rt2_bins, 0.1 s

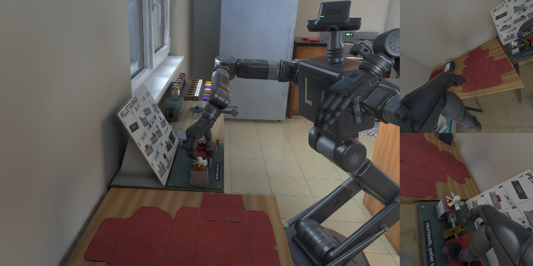R 570 0 78, 0 -1 -100, 91 41 -1, 60, tips 4 0 123, 24 74 125, 6 75 125, -10 40 66, -22 39 60. L 327 427 334, 0 0 -100, -100 0 0, 96, tips 15 12 123, 21 -106 124, 4 -106 125, -13 -107 122, -28 -104 102. Base. Camera 921 1156 630, -27 -89 -36, -96 28 2

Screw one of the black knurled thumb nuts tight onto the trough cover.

0 124 123 128 128 128 139 161 129 131 127 128 128 128 128 128 128 128 128 128 128 128 128 128 128 128 128 128 128 0 128 128 128 128 128 128 128 128 128 128 128 128 128 128 128 128 128 128
